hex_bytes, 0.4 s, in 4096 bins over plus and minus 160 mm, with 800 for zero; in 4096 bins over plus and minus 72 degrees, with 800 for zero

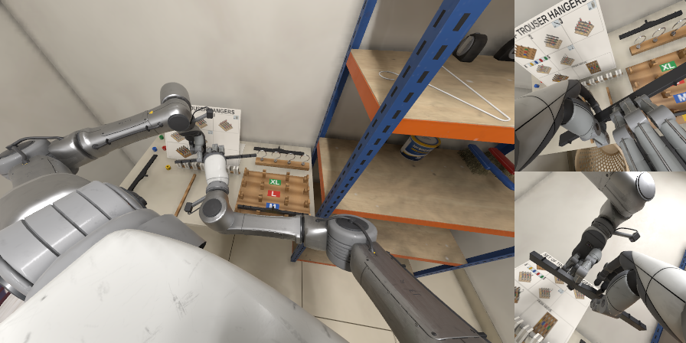R -149 467 432, -9 59 80, -7 -81 58, 26, tips 15 30 134, 25 72 136, 7 72 135, -11 72 131. L -201 486 441, 12 83 -55, 14 -56 -82, 6, tips 17 -36 122, 19 -67 123, 7 -48 68, -11 -47 60. Base. Head 33 51. Camera 1594, 0 78 63, 100 0 0

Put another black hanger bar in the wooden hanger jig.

7FC801803800800800BFB8008008008008008008008008008008008008048867F4800800800FFF800800800800800800800800800800800800800800800800800
